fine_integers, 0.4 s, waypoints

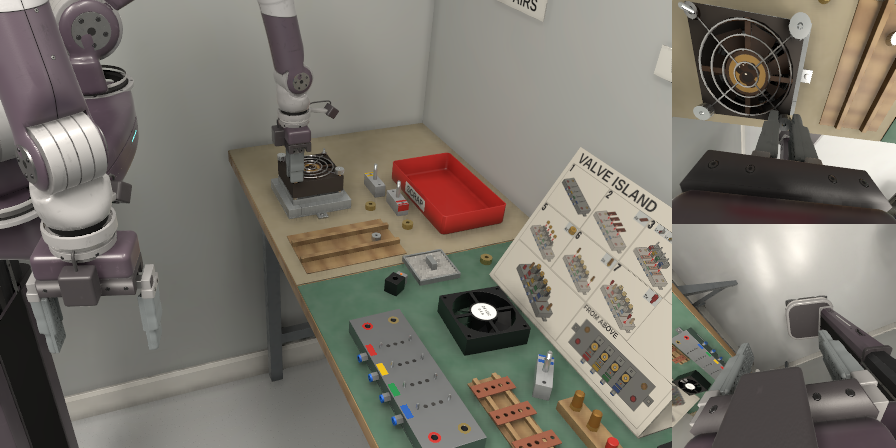R 218 -343 299, 0 0 -100, -100 -6 0, 94. L 391 387 102, 0 1 -100, 30 -95 0, 18. Base. Camera 455 -880 799, 2 84 -55, 100 -1 2
21810,-34346,29946,-22909,21477,-68,9400,39120,38726,10204,-31009,-4728,-51,1812,0,0,0

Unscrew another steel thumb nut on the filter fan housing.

21814,-34341,29947,-22913,21482,-71,9400,39077,38726,10204,-30884,5545,-44,3312,0,6,1
